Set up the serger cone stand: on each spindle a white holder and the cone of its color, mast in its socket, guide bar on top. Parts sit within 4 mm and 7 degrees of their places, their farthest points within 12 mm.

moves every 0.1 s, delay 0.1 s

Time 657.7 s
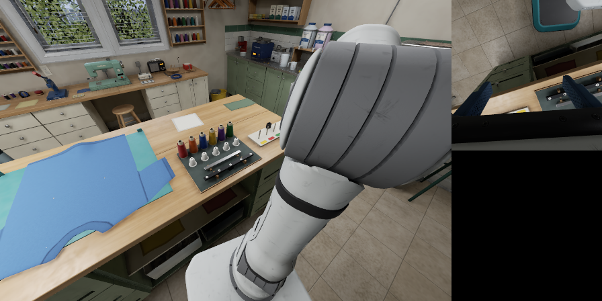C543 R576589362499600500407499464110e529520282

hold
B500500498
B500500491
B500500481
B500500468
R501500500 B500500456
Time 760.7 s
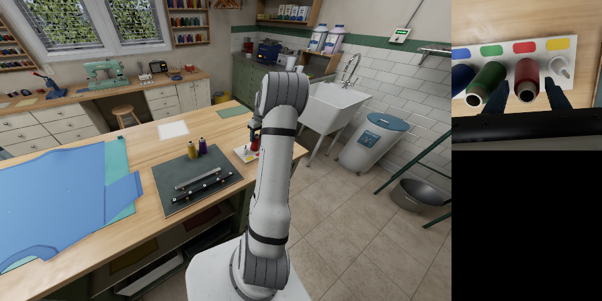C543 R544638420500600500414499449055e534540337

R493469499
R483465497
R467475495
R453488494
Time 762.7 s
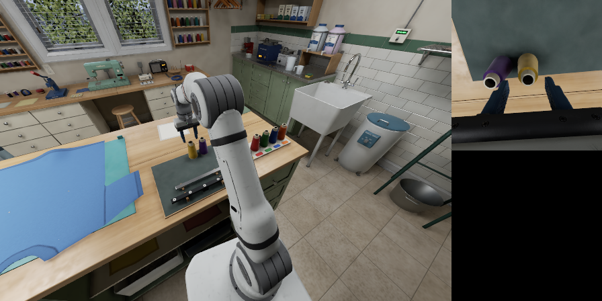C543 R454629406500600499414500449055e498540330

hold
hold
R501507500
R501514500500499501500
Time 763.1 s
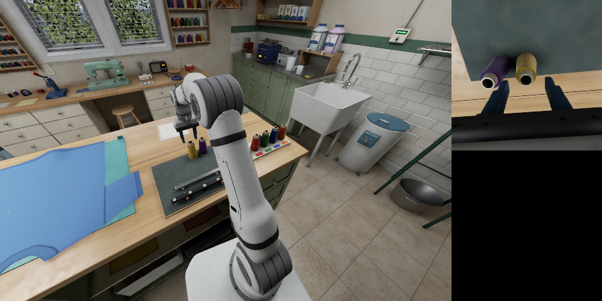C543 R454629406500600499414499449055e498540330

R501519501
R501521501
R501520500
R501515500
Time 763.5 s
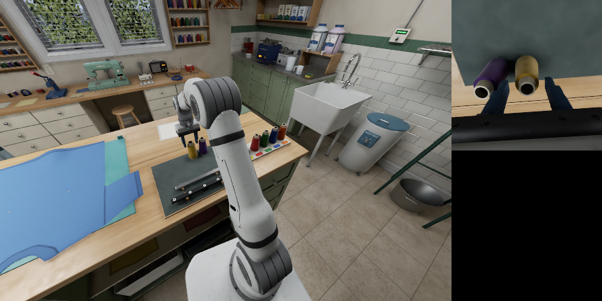C543 R455638406499600499415499448055e497541332

R501508499
hold
hold
hold
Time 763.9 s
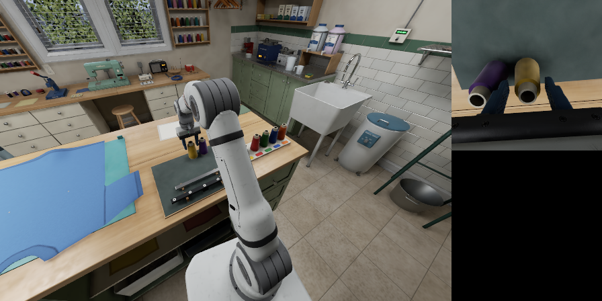C543 R455641406499600499415499448055e496542333

R500499500500500500495
hold
R500500500
R500500500500500500495
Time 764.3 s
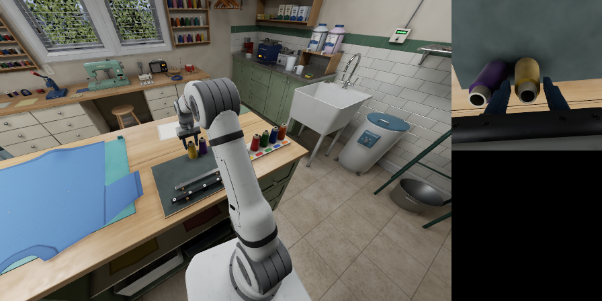C543 R455641406499600499415499448050e496542333

hold
R500500500500500500495
hold
R500500500500500500495
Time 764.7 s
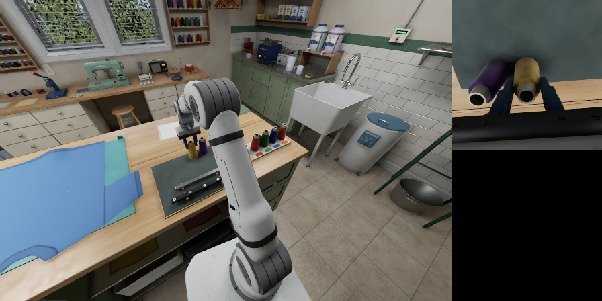C543 R455641406499600499415499448040e496542333

hold
hold
R500498500
R500491500500500500505
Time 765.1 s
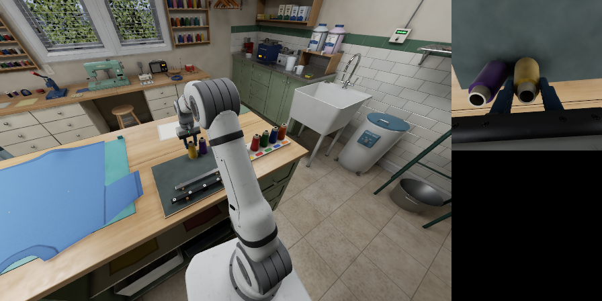C543 R455641406499600499415499448039e496542333

R500481500
R501467500
R502456500
R505449500
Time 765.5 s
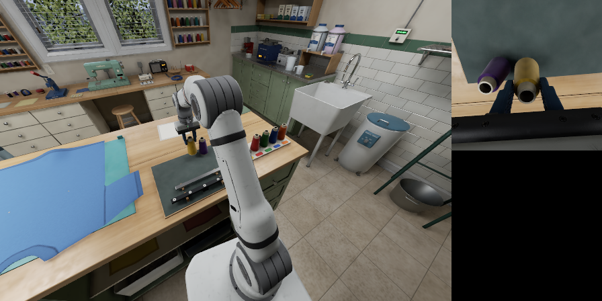C543 R455631406499600499415499448039e498541331

R511449500
R521453501
R532459502
R542472502
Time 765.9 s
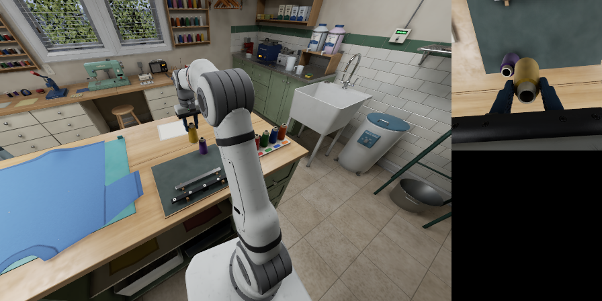C543 R461610407499600499415498448039e502536326

R548483503
R552493503
R553499503
R553501502
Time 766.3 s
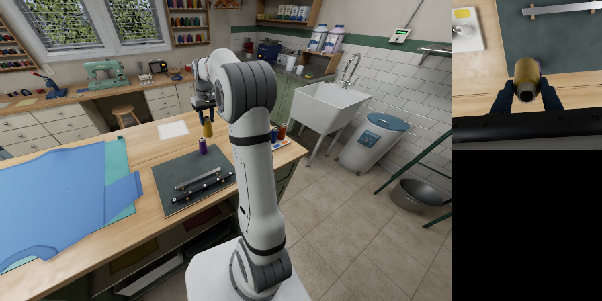C543 R482604408498600499415498448039e511532322

R553501502
R554502503
R553504503
R552507503
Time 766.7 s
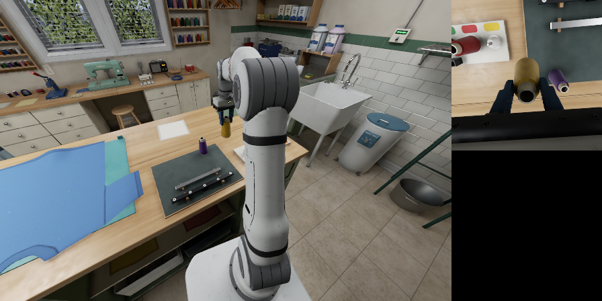C543 R504605410498600499415498448039e519530320

R551510502
R546518502
R538524502
R523524501500500499500
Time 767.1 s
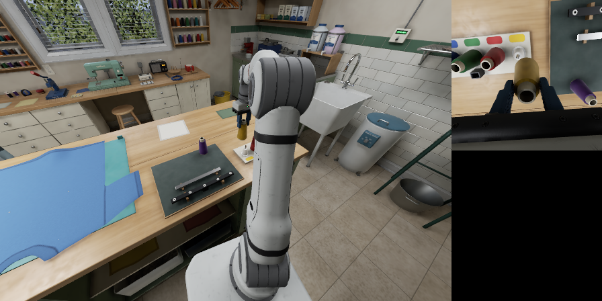C543 R525611411498600499415498448039e526530321

R510519501
R502510500
R500503500
hold
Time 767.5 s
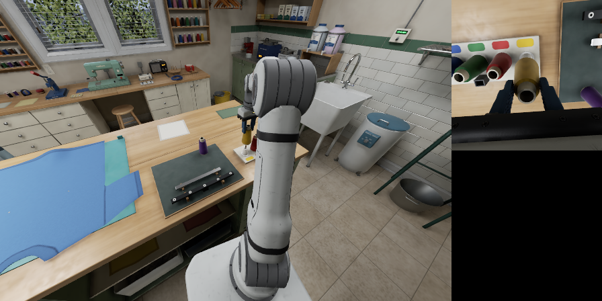C543 R529618412499600500415499448039e528531323

hold
R500508500
R500518499
R500528499
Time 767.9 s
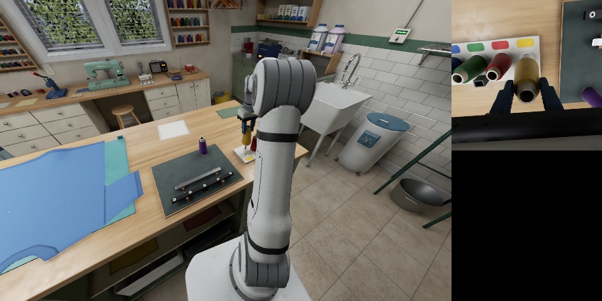C543 R529620412499600500415499448039e528531323

R500532500501500500500
R500532500
R500527500
R500520499
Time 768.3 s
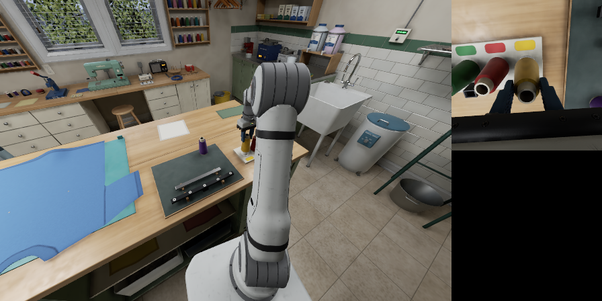C543 R529633411499600500415499448039e528533327

R500514499
R500506500
R500502500
hold
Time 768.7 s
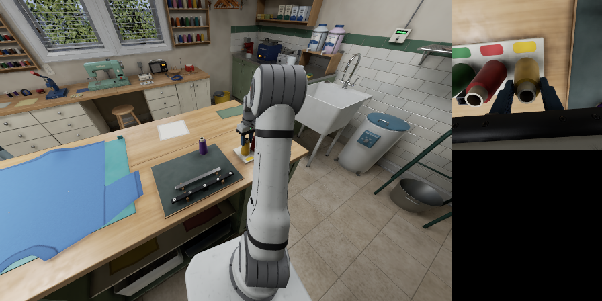C543 R529638411499600500415499448039e528534330

hold
R500500500500500500516
hold
hold
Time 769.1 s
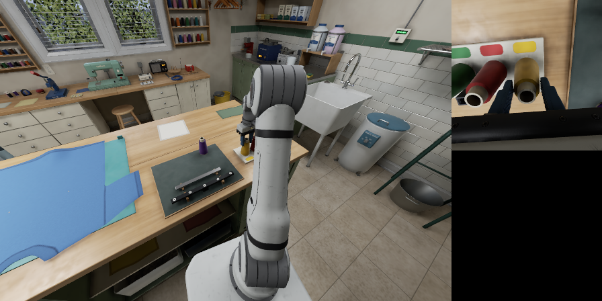C543 R529638411499600500415499448046e528535330

hold
R500498500
R500490499499502500500
R500479499497505501500
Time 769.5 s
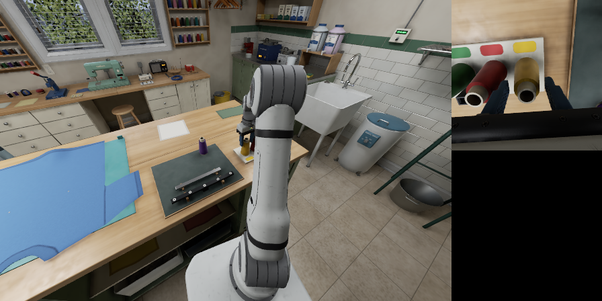C543 R529638411499600500414499448055e528535330

R498469497495510501500
R496465495493513502500
R492471493492514502500
R490482491492513502500
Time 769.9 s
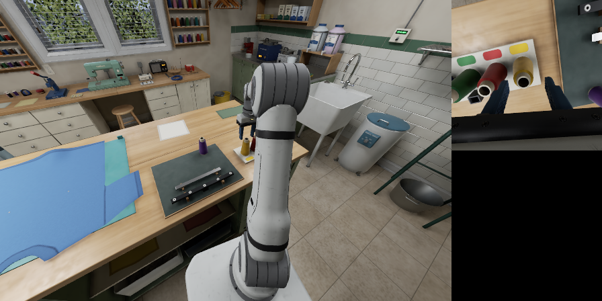C543 R528625410496600493408494462055e528533328

R488491490493513502500
R486494489493513502500
R483499486492515502500
R479504484491516502500
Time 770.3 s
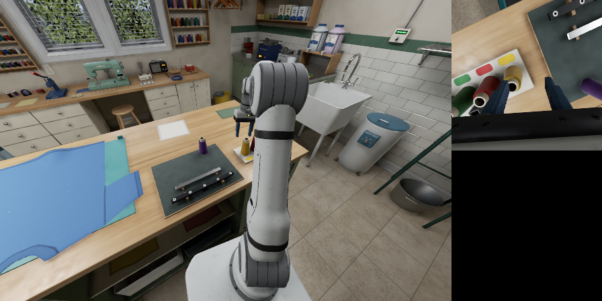C543 R522621405491598483402488482055e527533327

R477506482490517503500
R476507481491517503500
R476508481491517503500
R475507482491517502500
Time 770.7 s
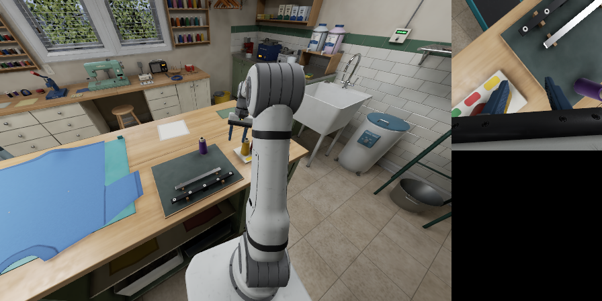C543 R513624397483595473402484508055e526533327

R476507482490517502500
R476507482491517503500
R476507482491517503500
R475507482491517503500
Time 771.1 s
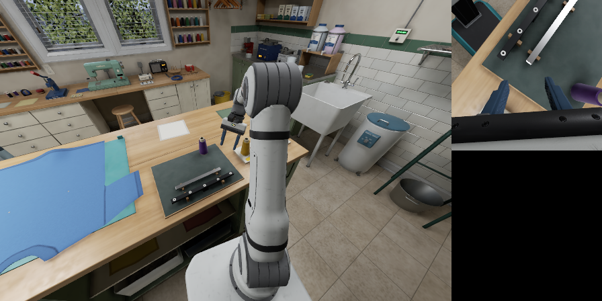C543 R502627390472590466408484535055e524533327

R475507483491517503500
R474507482491517503500
R473507481491516503500
R472508480491516503500
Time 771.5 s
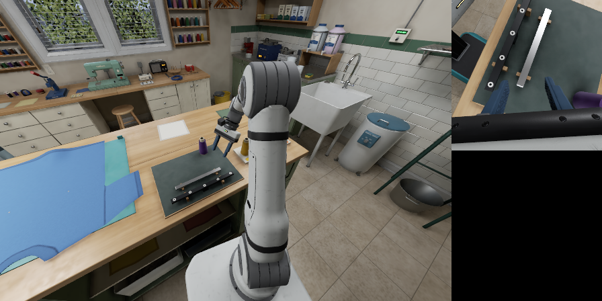C543 R492630382460583462420488559055e523532325

R468510478491517502500
R464513475491517502500
R462515473491516503500
R465516475492514503500
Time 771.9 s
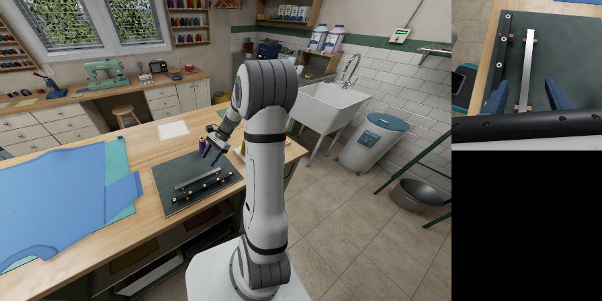C543 R478635372448577463437495578055e520531323

R475516482494511502500
R486513490497507501500
R494507496
R499502499
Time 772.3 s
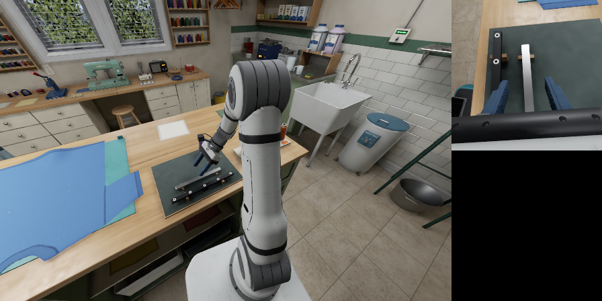C543 R468641365442573465449500586055e517531322

hold
hold
R501509501499500500495
R501519501
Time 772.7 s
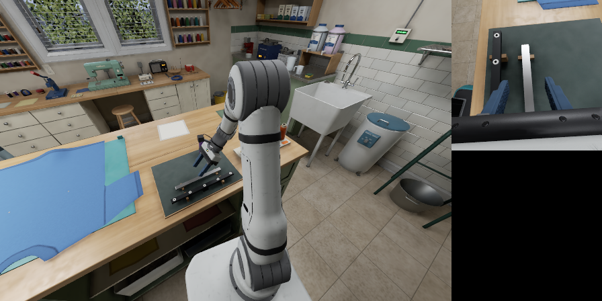C543 R468642365441573465449500586055e517531323

R501526502
R501527501500500501495
R501525500
R501520500500500500497
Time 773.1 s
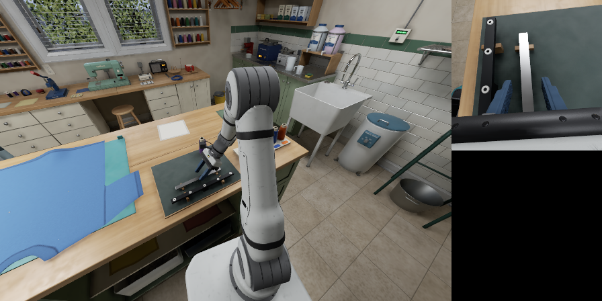C543 R469652366441572464449500586045e516535330

R500511500
R500503499
hold
hold
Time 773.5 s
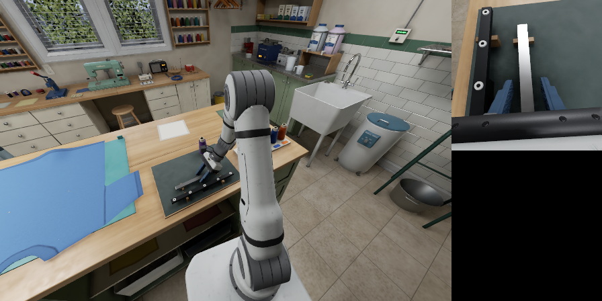C543 R469656366441572464449500586042e515538334

R500500500500500500460
R500500500500500500460
R500500500500500500467
hold
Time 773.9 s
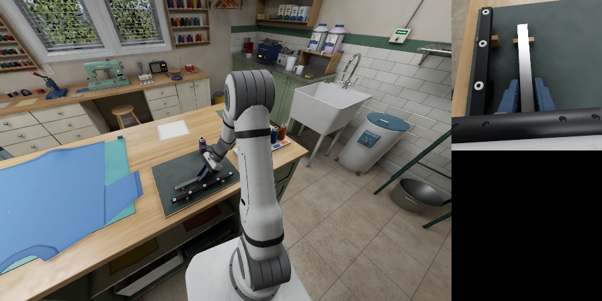C543 R469657366441573464449500586020e515538334

hold
hold
R500498500
R501490500502498499500
